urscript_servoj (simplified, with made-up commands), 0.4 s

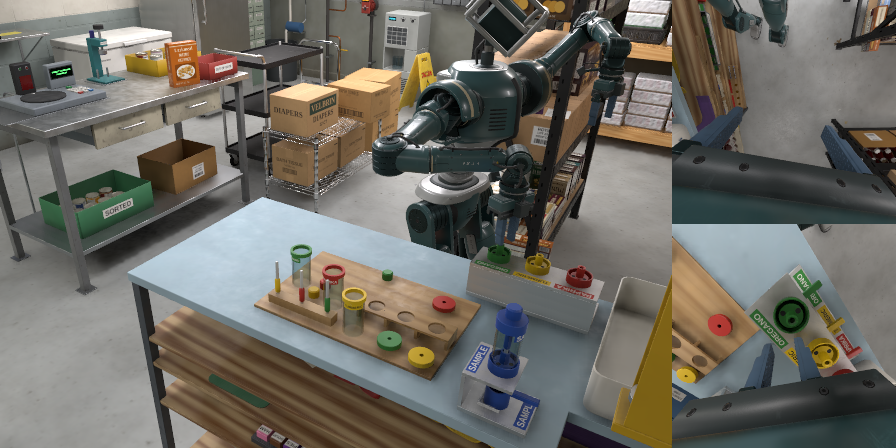R joints 59 79 -58 119 85 -93 51, 371 -358 179, 1 1 -100, 21 98 1, 29. L joints -15 124 40 129 -51 84 -126, 304 246 351, 0 0 -100, -1 100 0, 110. Torso joints 484. Base. Camera 962 -1515 861, -64 61 -47, 69 73 1
right: servoj([1.0296, 1.3736, -1.0187, 2.0756, 1.4892, -1.6256, 0.8870])
right: rq_move(187)
left: servoj([-0.2539, 2.1707, 0.6930, 2.2484, -0.8950, 1.4726, -2.2002])
left: rq_move(0)
set_torso([0.484])
set_base([0.000, 0.000, 0.0000])

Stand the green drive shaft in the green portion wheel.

right: servoj([1.0284, 1.3996, -1.0132, 2.0803, 1.5012, -1.6213, 0.8696])
left: servoj([-0.2530, 2.1689, 0.6923, 2.2493, -0.8955, 1.4732, -2.2003])
set_base([0.000, 0.001, -0.0004])
